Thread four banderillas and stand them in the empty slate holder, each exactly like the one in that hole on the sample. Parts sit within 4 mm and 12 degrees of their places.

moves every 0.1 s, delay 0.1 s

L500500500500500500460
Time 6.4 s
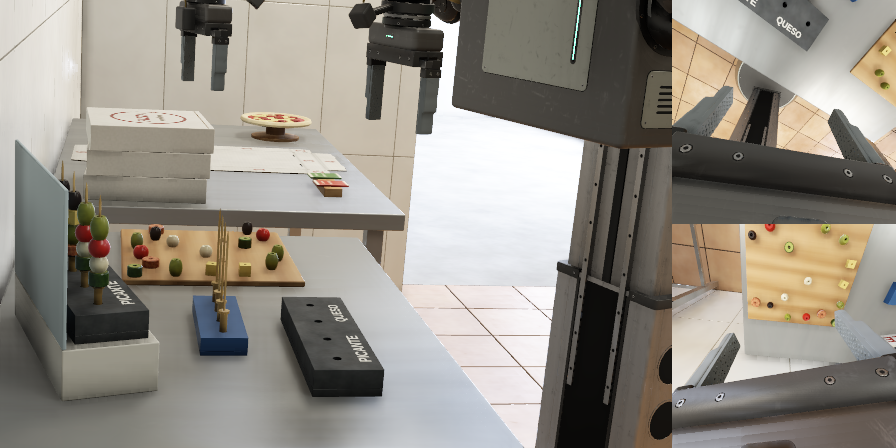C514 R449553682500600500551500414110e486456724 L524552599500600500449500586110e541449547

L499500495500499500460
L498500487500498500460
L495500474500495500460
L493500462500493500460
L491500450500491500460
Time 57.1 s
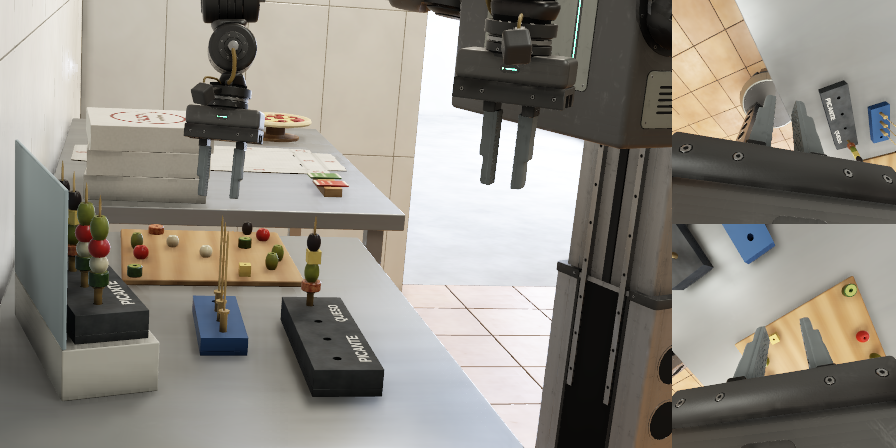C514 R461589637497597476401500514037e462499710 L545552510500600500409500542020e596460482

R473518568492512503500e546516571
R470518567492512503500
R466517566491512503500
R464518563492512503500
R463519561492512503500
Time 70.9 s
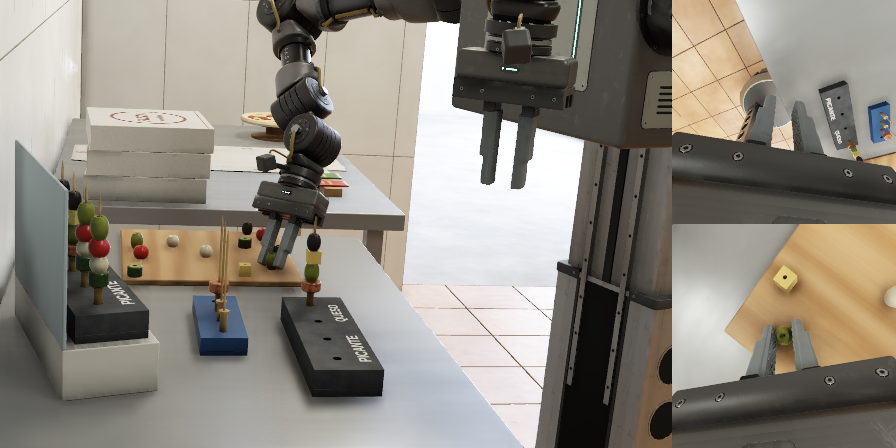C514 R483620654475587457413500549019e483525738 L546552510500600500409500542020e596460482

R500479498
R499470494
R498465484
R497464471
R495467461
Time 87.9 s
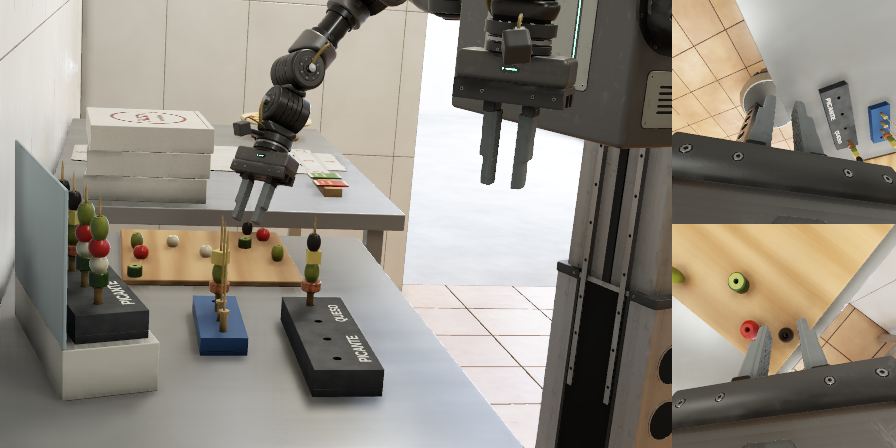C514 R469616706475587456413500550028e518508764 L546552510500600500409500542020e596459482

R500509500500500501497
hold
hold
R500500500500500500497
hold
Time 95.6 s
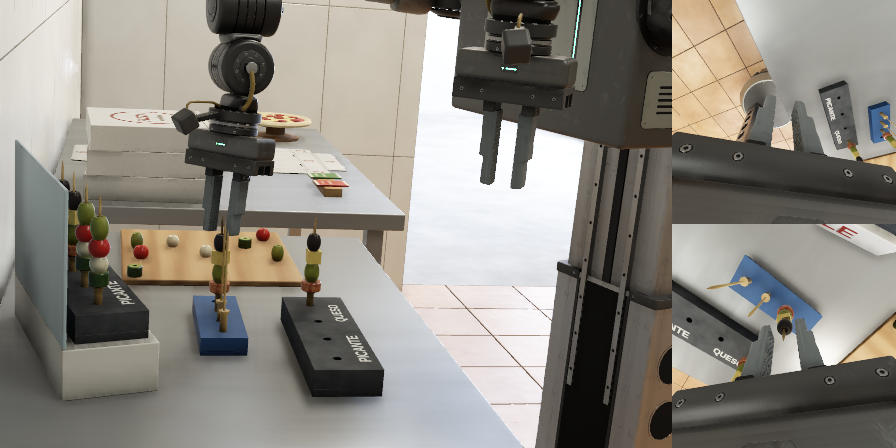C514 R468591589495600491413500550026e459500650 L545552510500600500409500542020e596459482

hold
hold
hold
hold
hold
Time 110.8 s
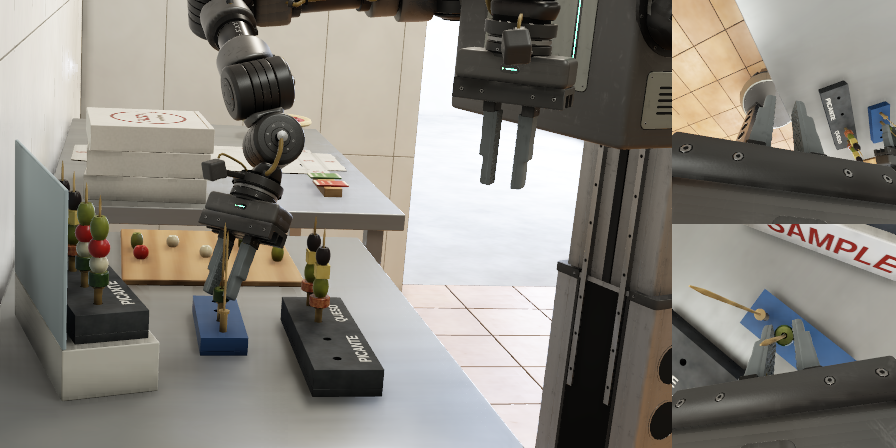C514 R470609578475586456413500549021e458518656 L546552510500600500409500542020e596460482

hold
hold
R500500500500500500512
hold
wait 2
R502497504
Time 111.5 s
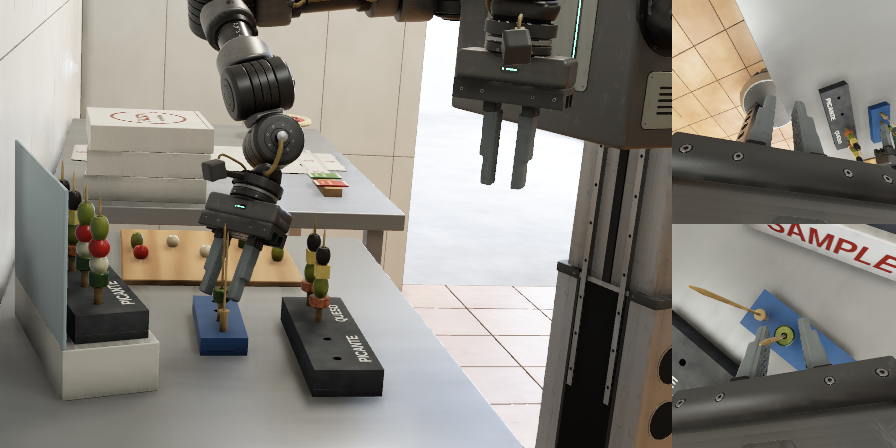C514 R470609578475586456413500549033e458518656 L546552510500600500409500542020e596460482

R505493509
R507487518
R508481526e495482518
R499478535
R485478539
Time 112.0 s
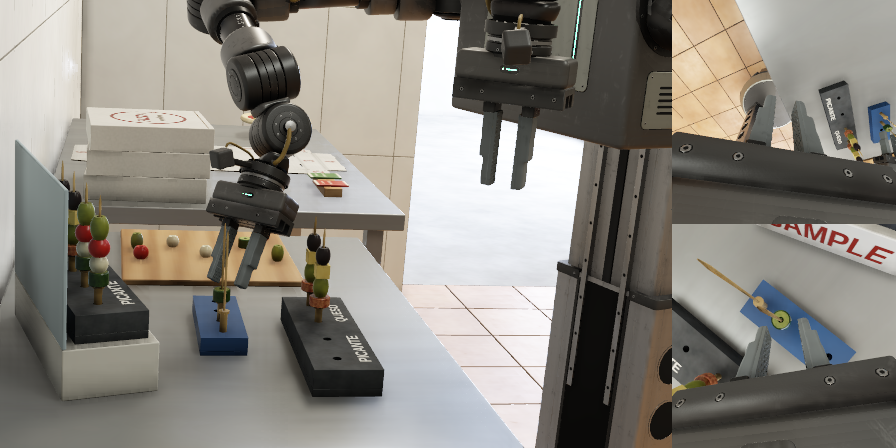C514 R472605584475586456413500549033e457514661 L546552510500600500409500542020e596460482

R475483545
R472488550
R477495556
R484500559e511499571
R490505561e517501569
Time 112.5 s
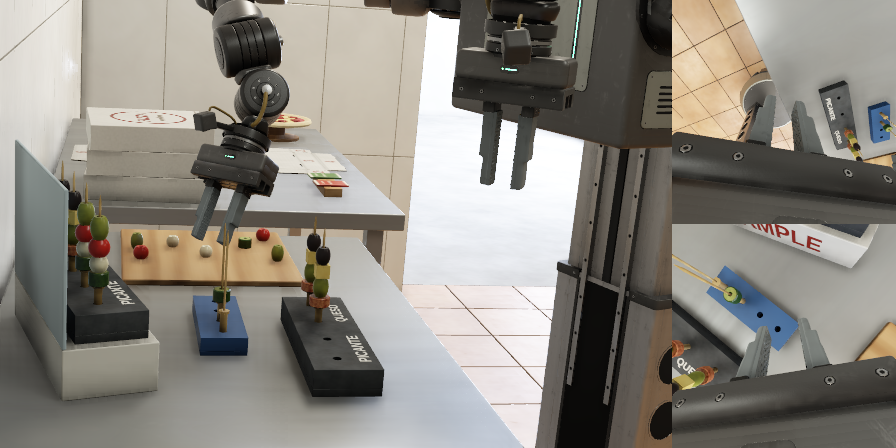C514 R462597606475586456413500549033e456508688 L545552510500600500409500542020e596460482

R494507561
R496508561
R496509562
R496510562
R496511561
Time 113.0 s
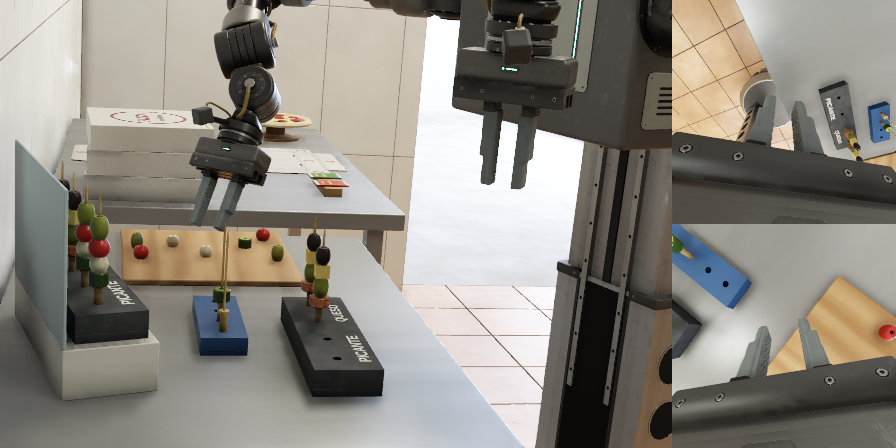C514 R459600635475586456413500549033e468510721 L546552510500600500409500542020e596460482

R496513557
R495515552
R494516542
R495515530
R496510518
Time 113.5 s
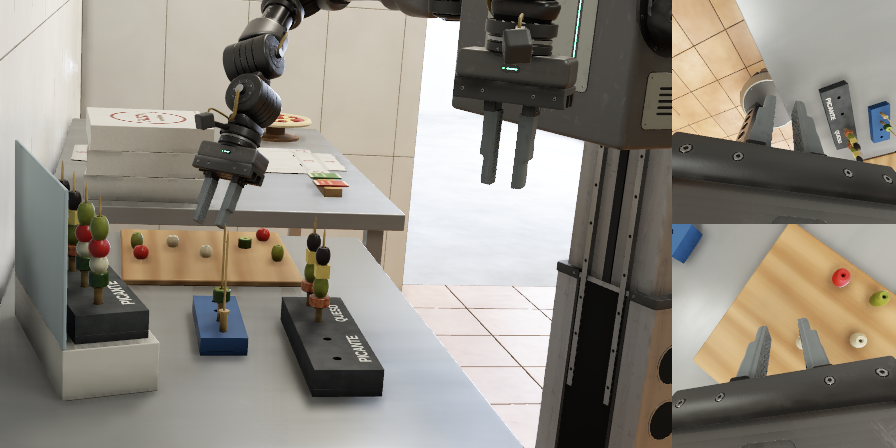C514 R457607661475586456413500549033e485512743 L546552510500600500409500542020e596460482

R498505508
hold
hold
hold
hold
R499505498
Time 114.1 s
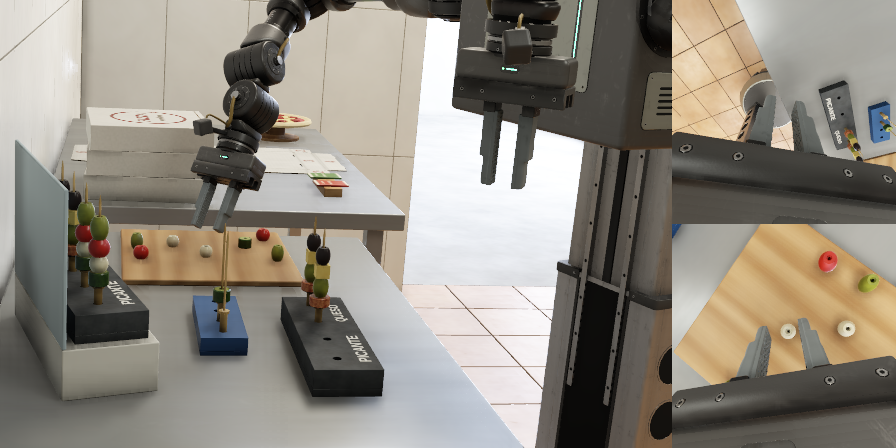C514 R456609666475586456413500549033e487512746 L546552510500600500409500542020e596460482

R498511497
R498518498
R499521499500501500497
R500520500
R501516500500500500500
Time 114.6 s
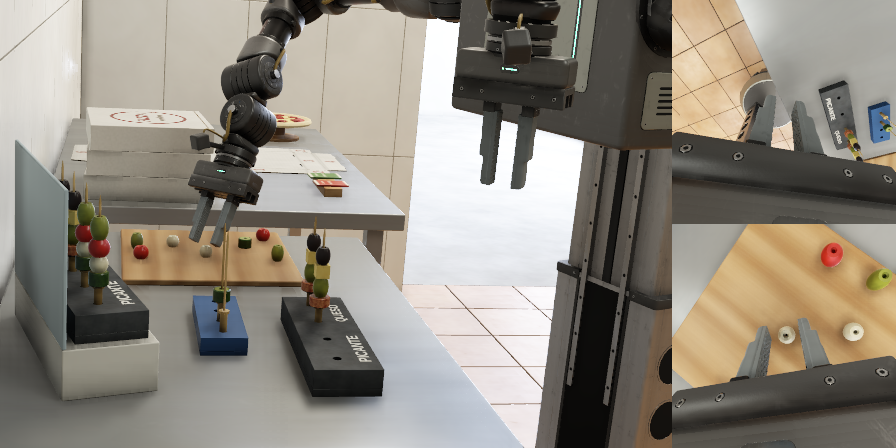C514 R455616665475586457413500550032e484514743 L546552510500600500409500542020e596460482

R500509500500500500497
hold
R500500500500500500500
R500500500500500500497
hold
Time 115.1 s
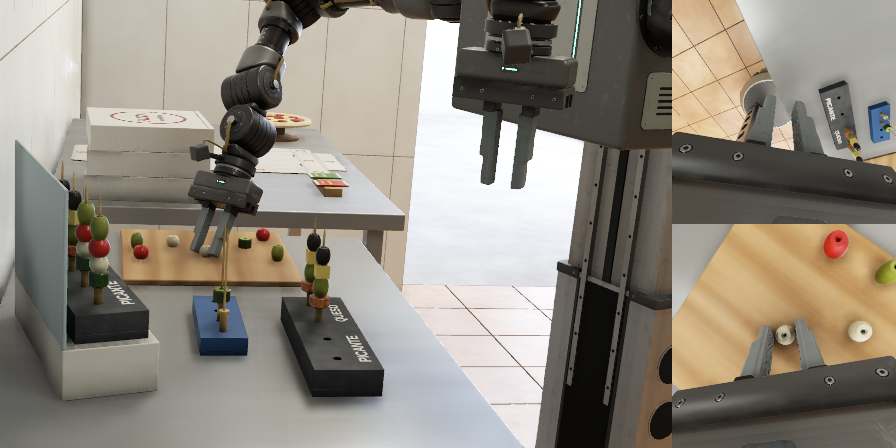C514 R455620665475587457413500550024e483516741 L546552510500600500409500542020e596460482

R500500500500500500497
hold
R500499500500500500497
hold
R500500499500500500497
R500500500500500500497
R500500500500500500497
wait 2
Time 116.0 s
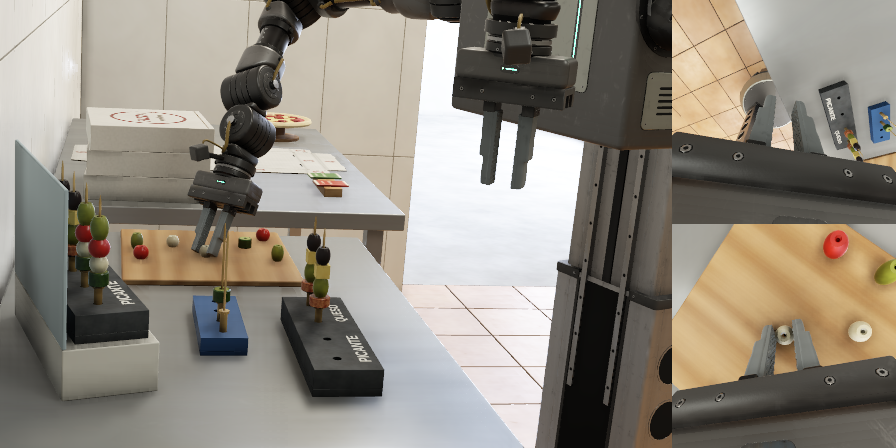C514 R455620665475587457413500550021e483516741 L546552510500600500409500542020e596460482

R500492500
R501483499
R502471493
R505466486
R508466470
R511471458
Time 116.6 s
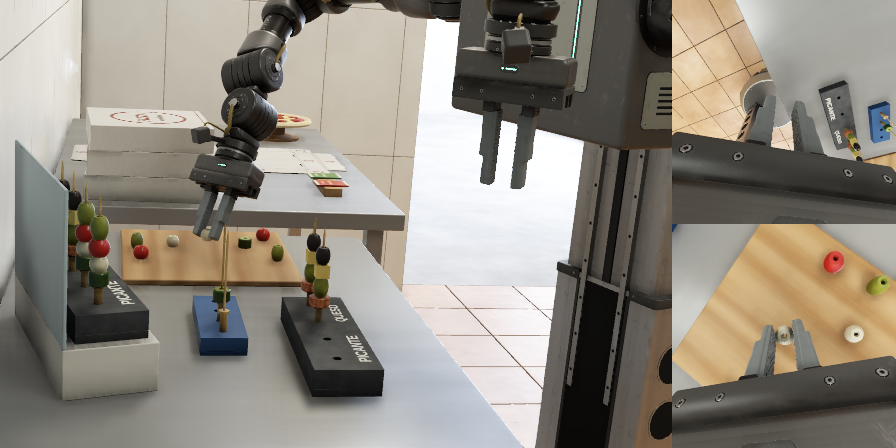C514 R456611663475586457413500550021e485513743 L546552510500600500409500542020e596460482

R513474447e468496465
R514475445e464493457
R515475444e461489449
R516475445
R516474445
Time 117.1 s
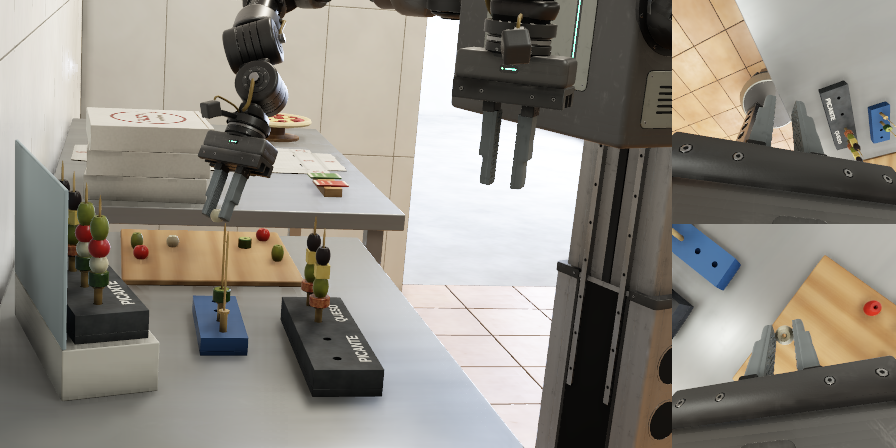C514 R462598640475587457413500550021e471510727 L545552510500600500409500542020e596459482

R515475445
R514475445
R515476444e480472421
R515477444e487469420
R516480444
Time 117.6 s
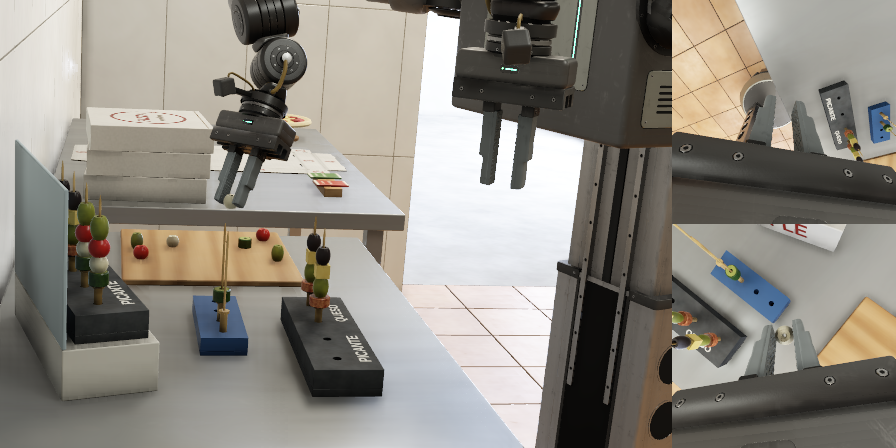C514 R469586614475587456413500550021e457501694 L545552510500600500409500542020e596459482

R515486447
R514491451
R510496462
R507498473
R504500486
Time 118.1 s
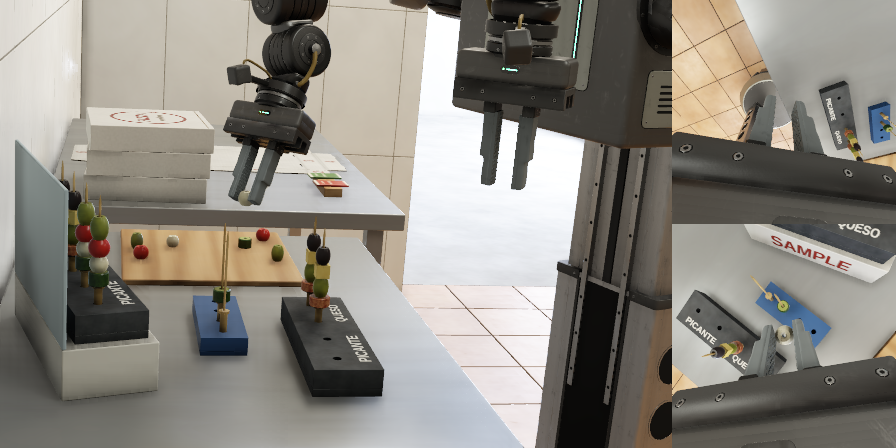C514 R476579589475587457413500550021e457493662 L546552510500600500409500542020e596459482

hold
hold
hold
hold
R494500495
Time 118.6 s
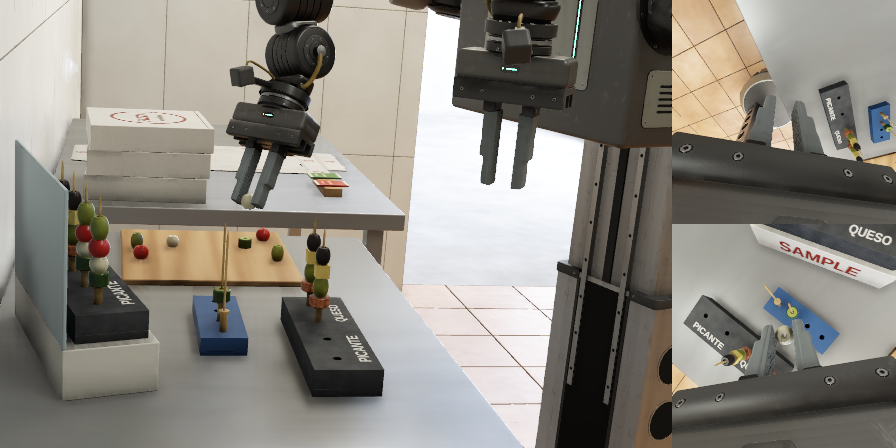C514 R477579586475587457413500550021e458493658 L546552510500600500409500542020e596459482

R489500489
R484500484
R483502483e501502494
R487507487
R493511493
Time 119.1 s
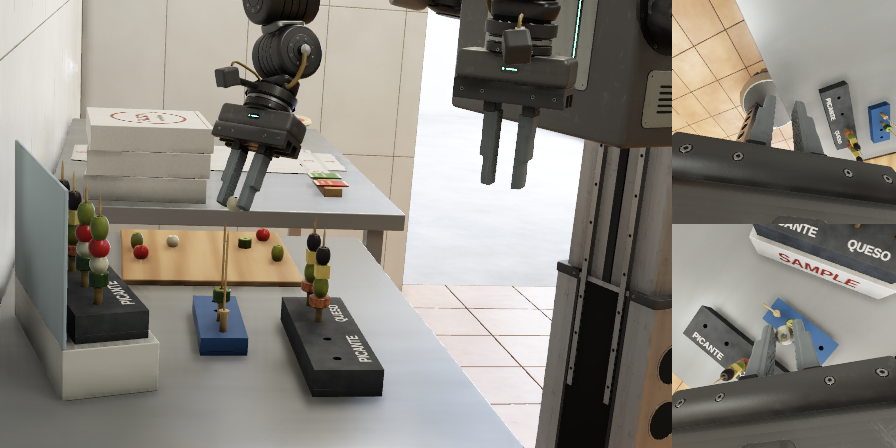C514 R471580580475587457413500550021e458494657 L546552510500600500409500542020e596459482

R498515498
R499518500
R500526500
R500534500
R501539500
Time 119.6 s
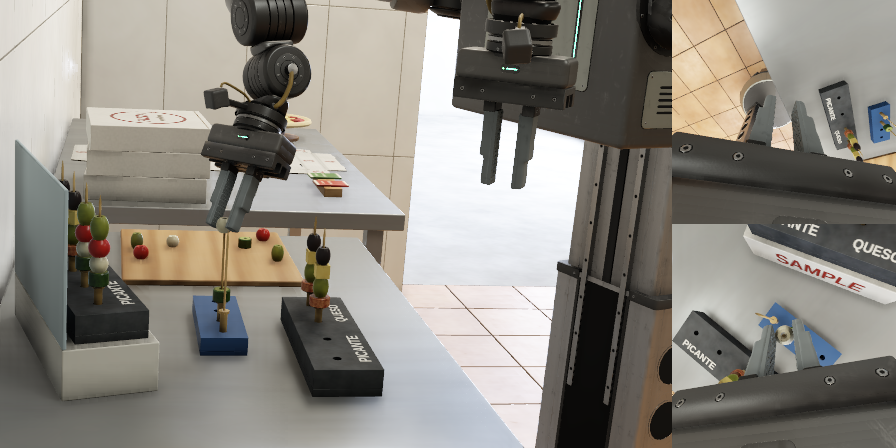C514 R469588579475587457413500550021e457500656 L546552510500600500409500542020e596459482

R500539501
R500532501e501522499
R500523501e502516499
R501512500
hold
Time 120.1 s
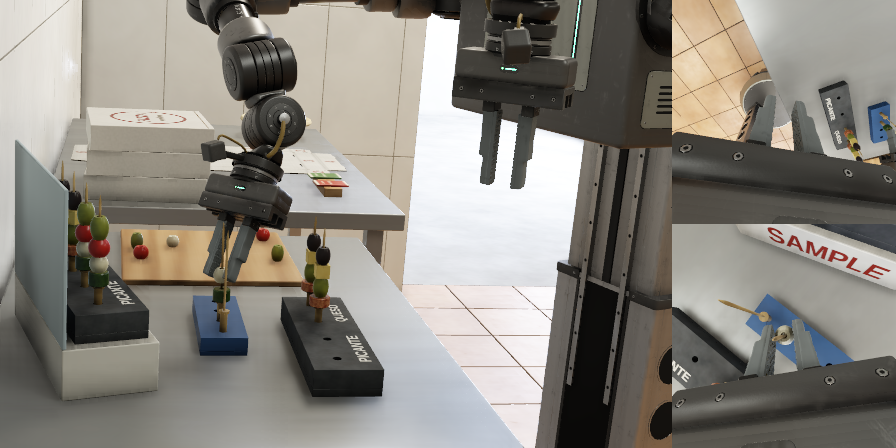C514 R469604579475587457413500550021e458513656 L545552510500600500409500542020e596459482

hold
hold
R500499500500500500511
hold
hold
hold
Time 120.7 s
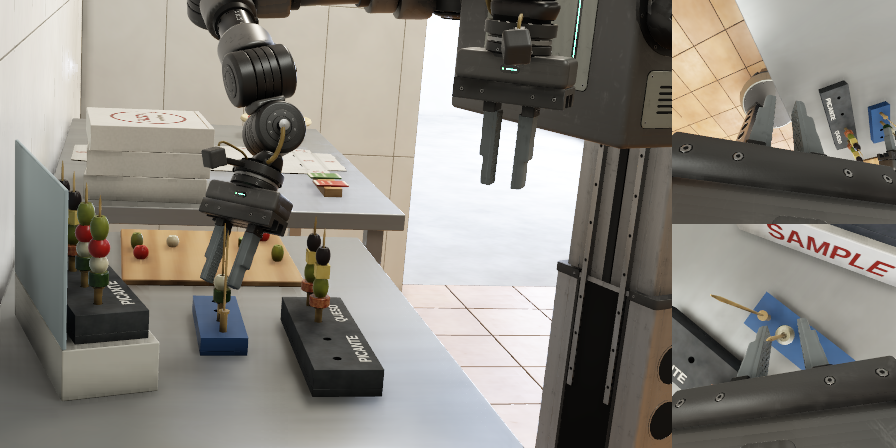C514 R470605579475587457413500550032e458514656 L546552510500600500409500542020e596459482

R502498503
R505494509
R507488518
R509484527
R502486535500500500503
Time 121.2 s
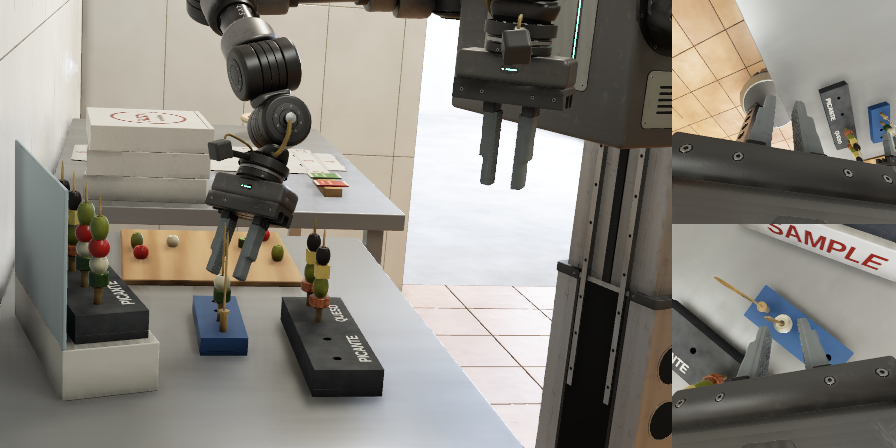C514 R471602583475587457413500550032e457512658 L546552510500600500409500542020e596459482

R490493542
R478499547
R471503550e500499567
R468504551
R468505551
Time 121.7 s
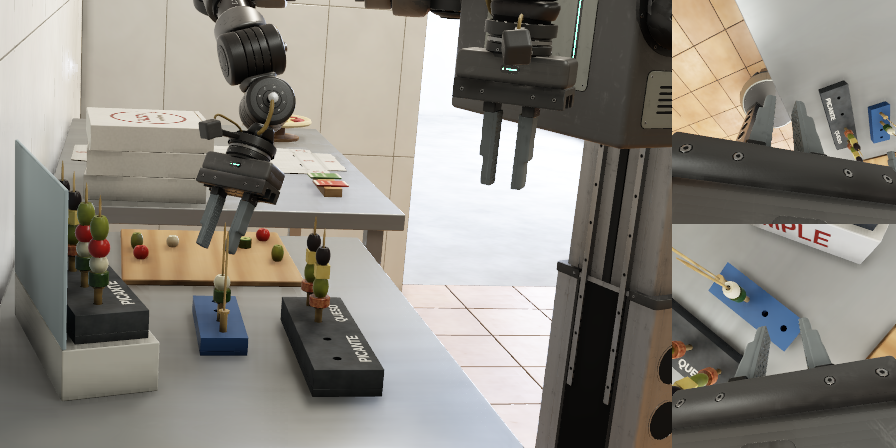C514 R464600604475587457413500550035e456510681 L545552510500600500409500542020e596460482

R468504552
R467504552
R467504552e519497555
R467505551e520497548
R467505551e521498543
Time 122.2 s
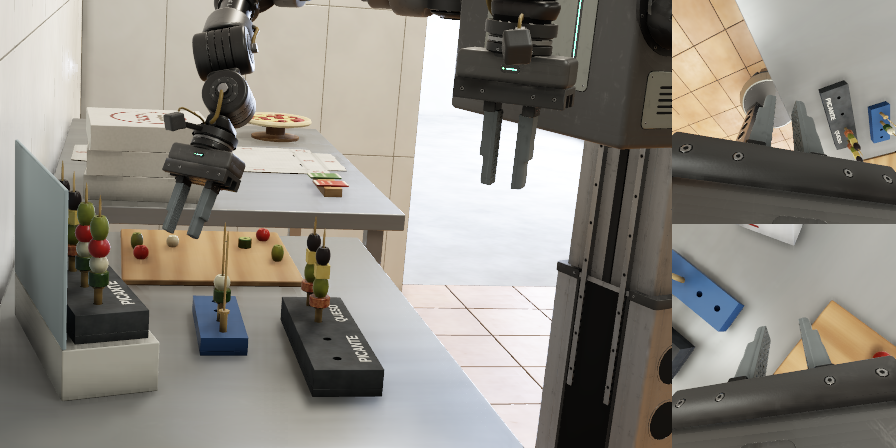C514 R448602629475587457413500550035e463510711 L546552510500600500409500542020e596460482

R467505551e521500537
R470508549e519500532
R473513545e514503521
R478515536
R483513525
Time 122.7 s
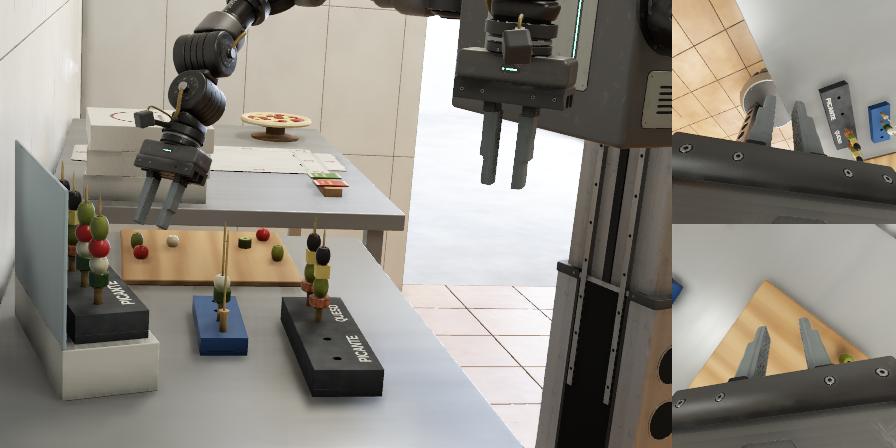C514 R434606652475587457413500550035e472510728 L546552510500600500409500542020e596460482

R490509515
R496505506
hold
hold
hold
R499505499
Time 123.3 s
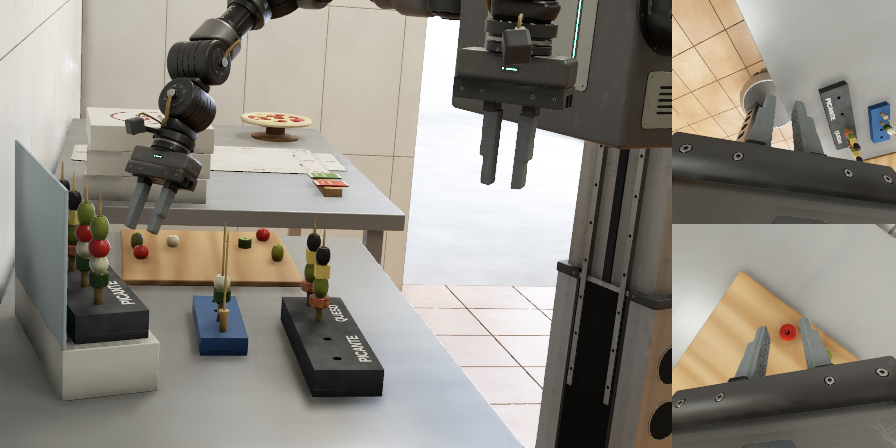C514 R430610657475587457413500550035e473511730 L546552510500600500409500542020e596460482

R499511498
R499517498
R500519499500500500497
R500519500
R500517500500500500496
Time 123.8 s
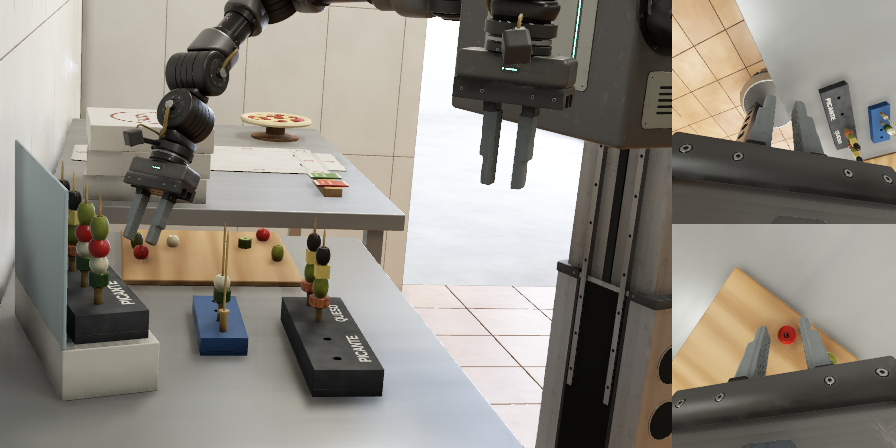C514 R430615656475587457413500550034e472514728 L546552510500600500409500542020e596460482

R500511501
hold
hold
R500499500500500500497
hold
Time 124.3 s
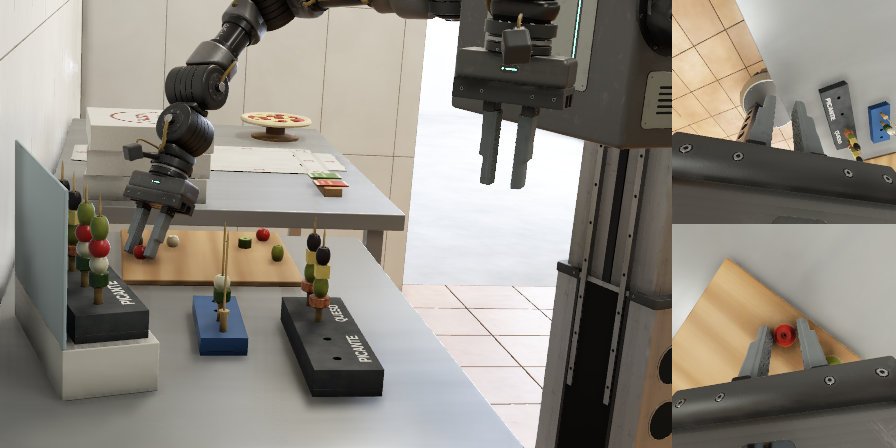C514 R430620657475587457413500550030e471517726 L546552510500600500409500542020e596460482

R500500500500500500497
R500500500
R500500500500500500497
hold
R500500500500500500497
R500500500500500500497
R500500500500500500497
R500500500500500500497
R500500500500500500497
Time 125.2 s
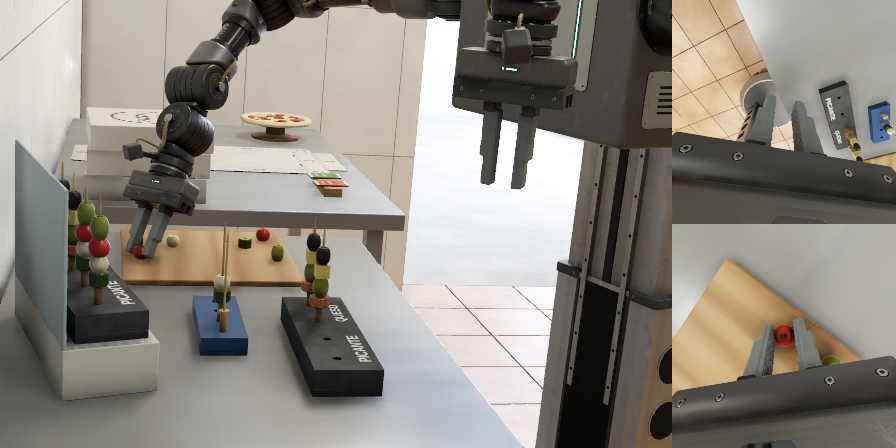C514 R430620656475587457413500550023e471517726 L546552510500600500409500542020e596460482

hold
R500496500500500500497
R500489500
R502479498
R505471494
R510468485
R517470474e496486496
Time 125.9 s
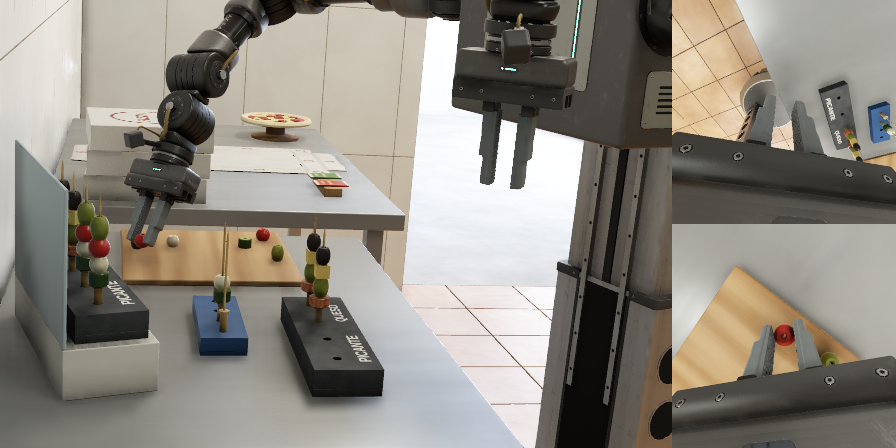C514 R431613656475587457413500550023e472514729 L545552510500600500409500542020e596460482

R523475464
R527476458
R529477456
R530477456
R529478456e481488466
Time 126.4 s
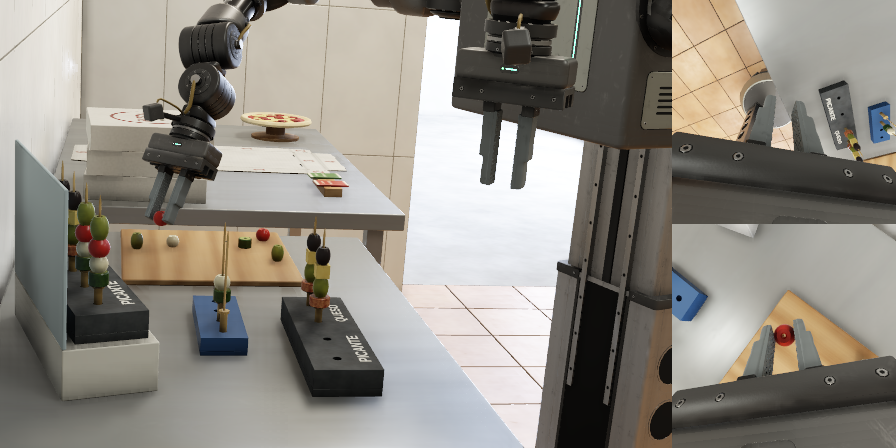C514 R441600639475587457413500550023e469508723 L545552510500600500409500542020e596460482

R529477456
R529477455
R529478455
R529477455e484482445
R530477456e487477440
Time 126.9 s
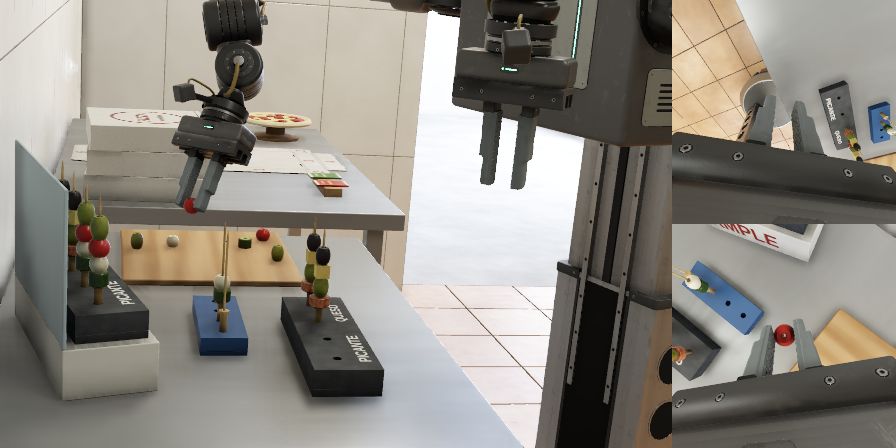C514 R455589618475587457413500550023e460503704 L546552510500600500409500542020e595459482

R530479455e491475437
R531482455
R529487456
R527491459
R522496466
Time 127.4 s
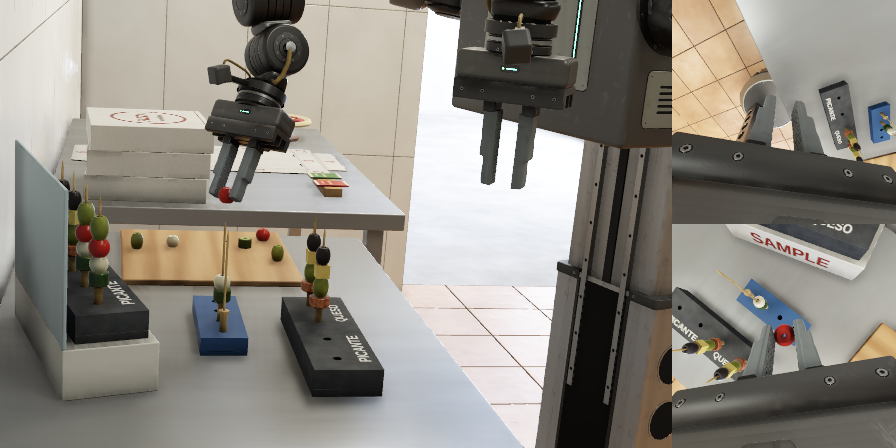C514 R469580597475587457413500550023e456493674 L546552510500600500409500542020e596459482

R517499475
R511499485
R505500494
hold
hold
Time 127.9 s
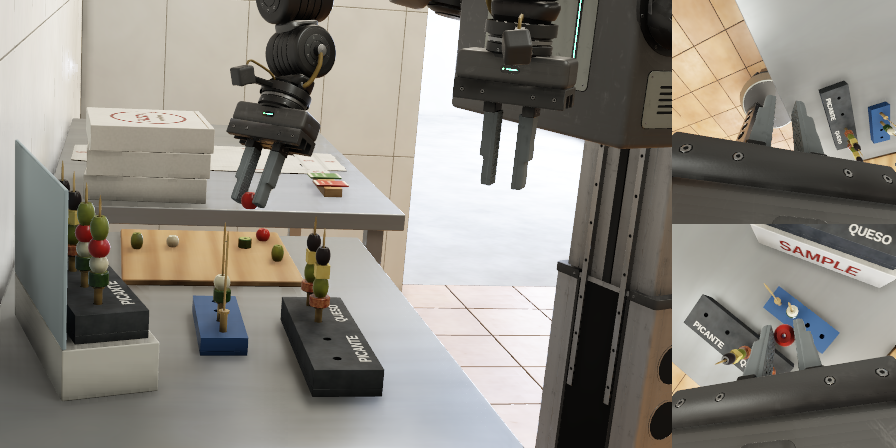C514 R477579586475587457413500550023e458491658 L546552510500600500409500542020e596459482

hold
R495500495
R490500490
R485500484
R483502483e501500495
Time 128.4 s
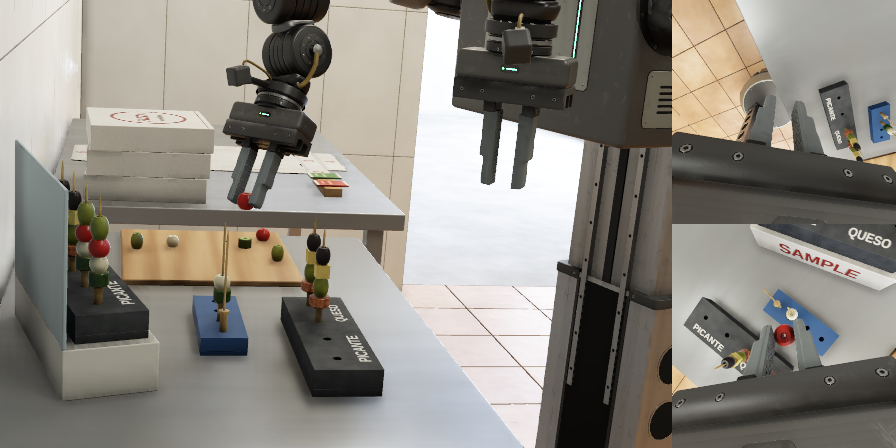C514 R475579584475587457413500550023e458491658 L546552510500600500409500542020e596459482

R486505486e501502494
R491509491e500506496
R498512497e499512497
R500514499
R500520500
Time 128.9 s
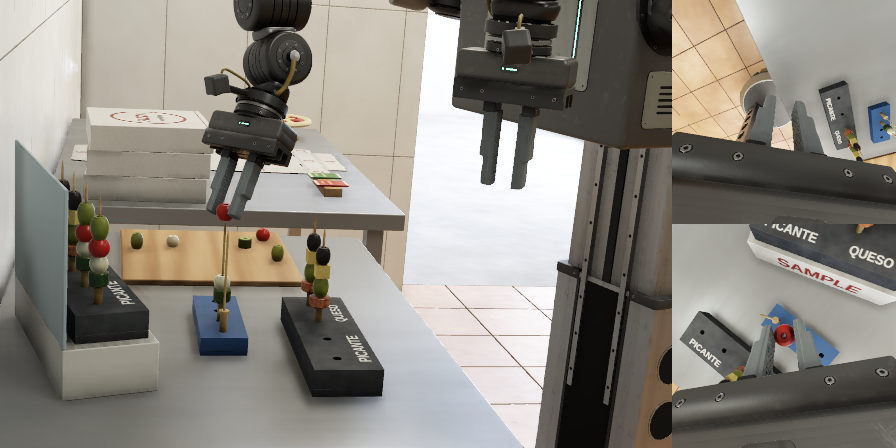C514 R470582578475587457413500550023e458494656 L546552510500600500409500542020e596459482

R500526500
R500532501
R500533500
R500529501
R500521500
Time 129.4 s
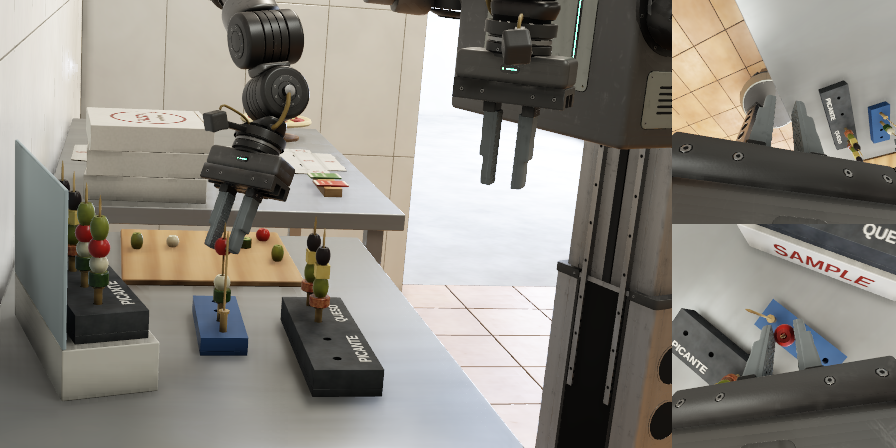C514 R470595578475587457413500550023e457504655 L546552510500600500409500542020e596460482

R501511500
R500504500
hold
hold
R500500500500500500512
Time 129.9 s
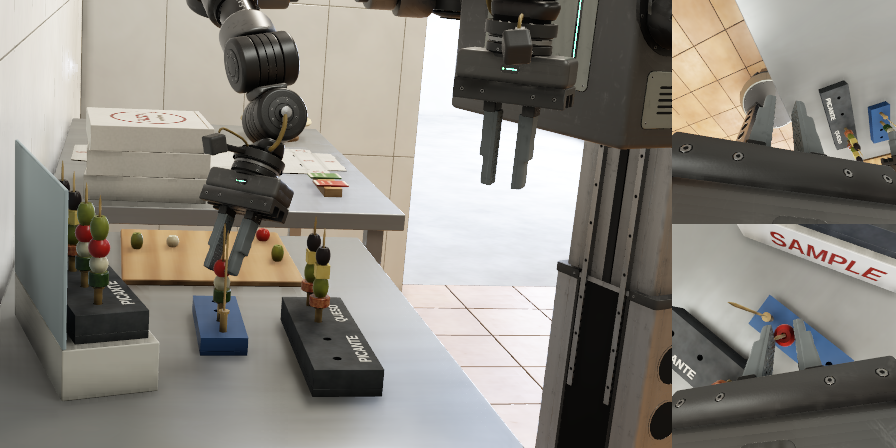C514 R470601578475587457413500550023e457509655 L546552510500600500409500542020e596460482

hold
hold
hold
R502497503
R505493509
R509488518
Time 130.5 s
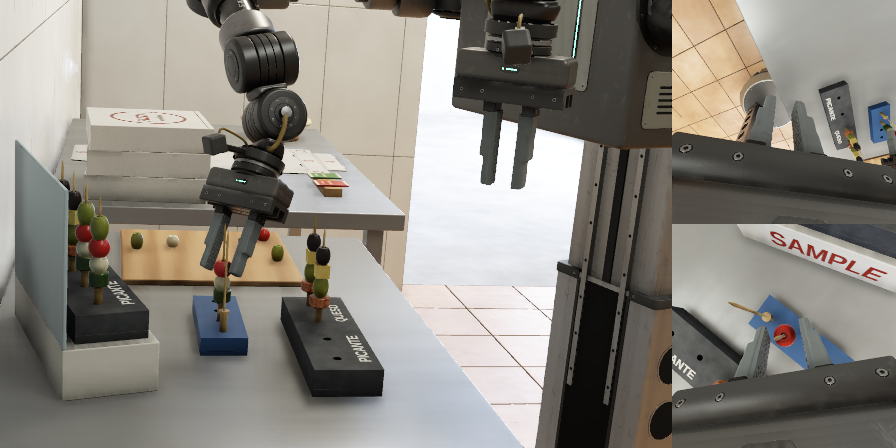C514 R470601579475587457413500550035e457509655 L546552510500600500409500542020e596460482

R513485527e497486516
R514488537500500500496e496488524
R512494547e496494535
R510503555e496504547
R508506558e499509556
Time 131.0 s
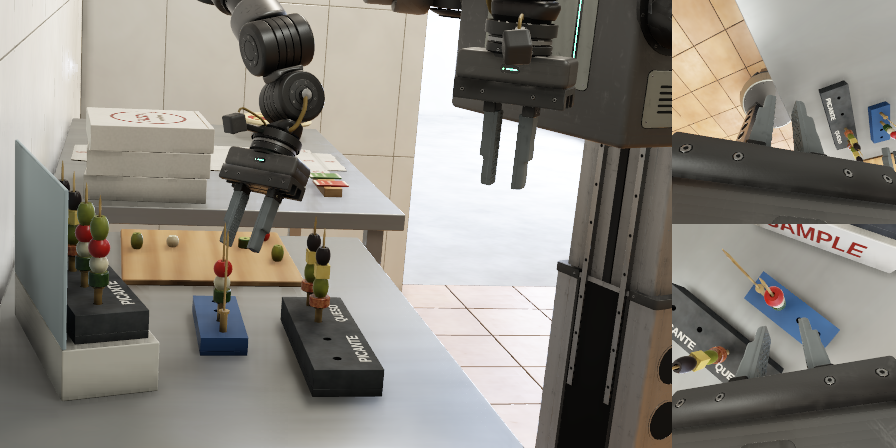C514 R475595593475587457413500550031e456505665 L546553510500600500409500542020e596460482

R507508560e502513564
R508509560e508518571
R508509560e514518578
R508509559
R507508559
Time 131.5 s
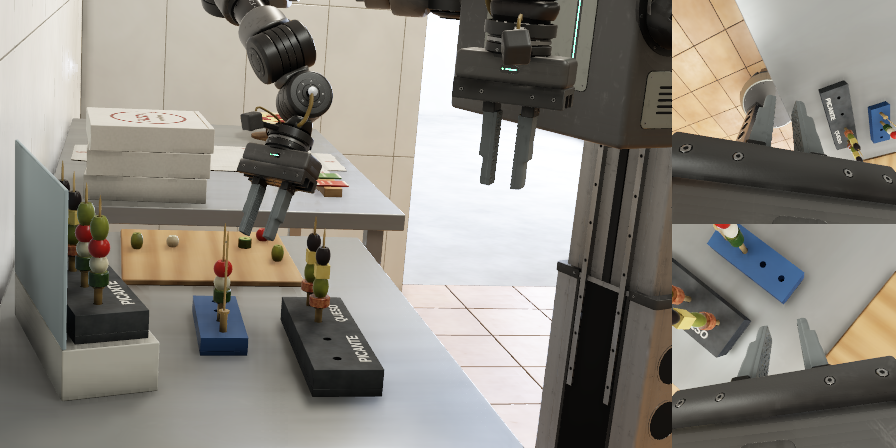C514 R479599621475587457413500550031e458511696 L545552510500600500409500542020e596459482

R507508559
R508508560
R508509559
R507511556
R506514550
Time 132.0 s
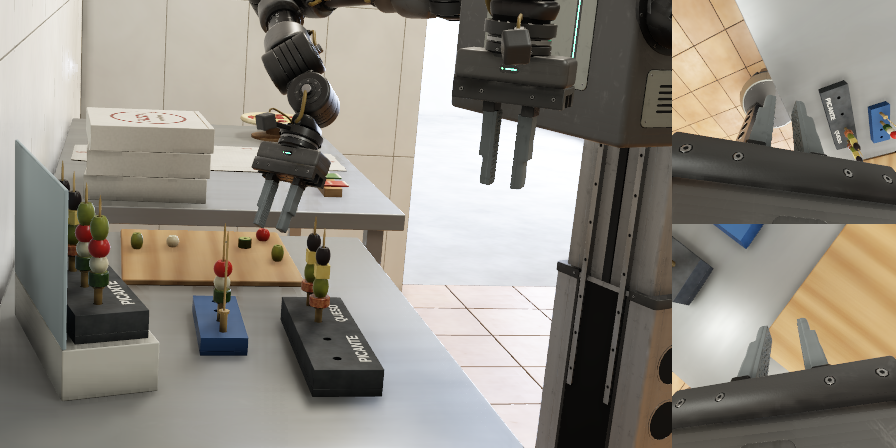C514 R482603649475587457413500550031e479516736 L545552510500600500409500542020e596459482

R505515540
R503514529
R502510517
hold
hold
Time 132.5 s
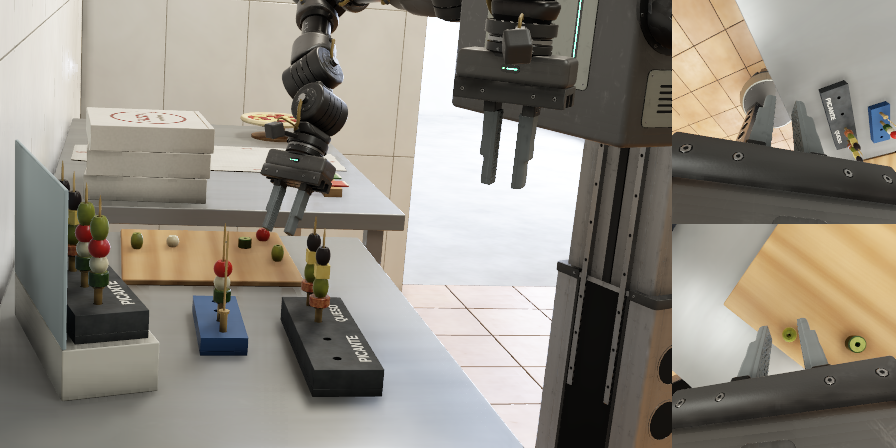C514 R485609667475587457413500550031e495513751 L546552510500600500409500542020e596459482

R500500500
hold
R500501500
R500505499
R499511498
R499516498
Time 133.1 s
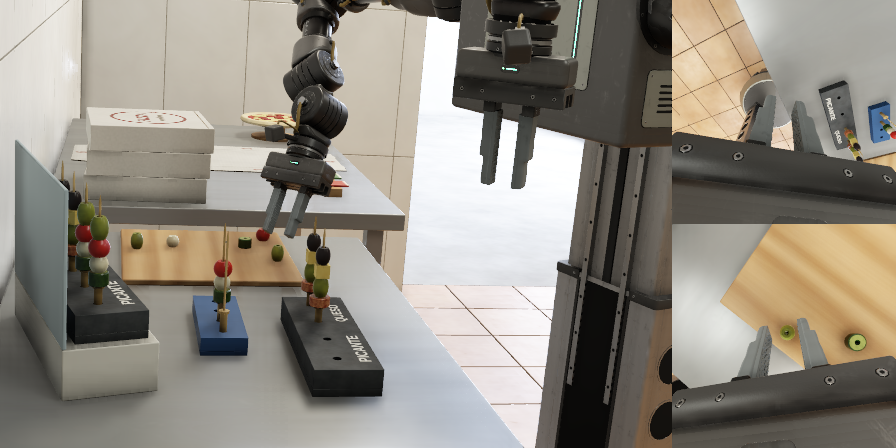C514 R485611667475587457413500550031e495514751 L546552510500600500409500542020e596459482

R499519499500500500497
R500519500
R500518500
R500512500
hold
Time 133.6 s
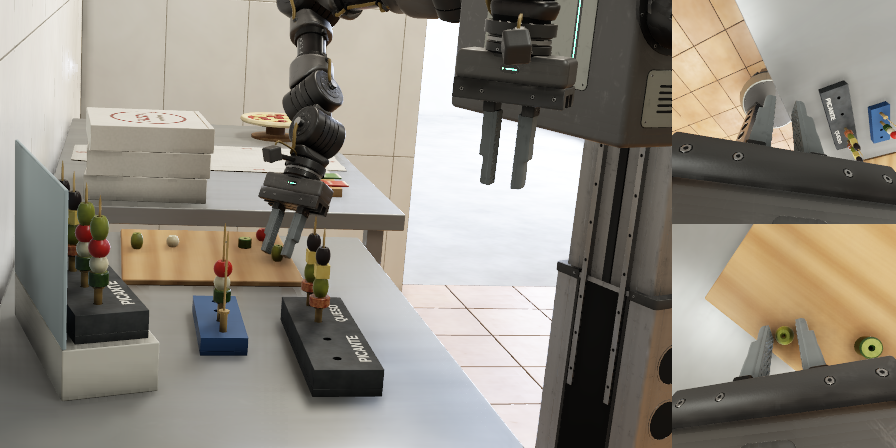C514 R484619667475587457413500550028e491518748 L546552510500600500409500542020e596459482

hold
R501499500500500500497
hold
hold
R500500500500500500497
R500500500500500500497
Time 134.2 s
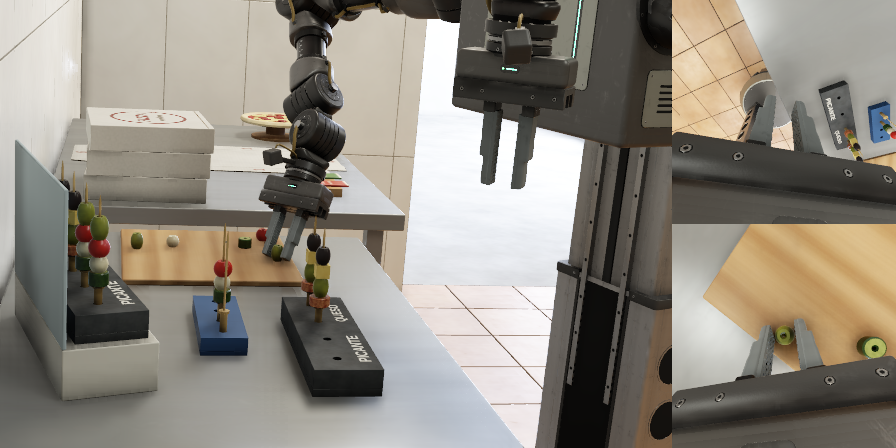C514 R484620667475587457413500550025e490519747 L546552510500600500409500542020e596459482

hold
R500500500500500500497
hold
R500500500500500500497
hold
R500500500500500500497
R500500500500500500497
R500500500500500500497
R500500500500500500497
R500500500500500500497
hold
R500496500500500500497
R500488500
